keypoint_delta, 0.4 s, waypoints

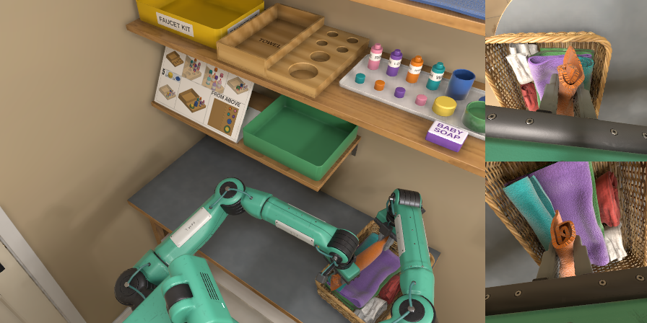R 435 1194 764, -14 99 -9, 54 0 -84, 18. L 270 1188 642, 12 99 8, -53 0 85, 19. Base. Camera 1362, -3 71 70, 100 4 0

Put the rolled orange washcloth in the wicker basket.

R536513524504501487509500503 L556514499495500496501499512 B500500500
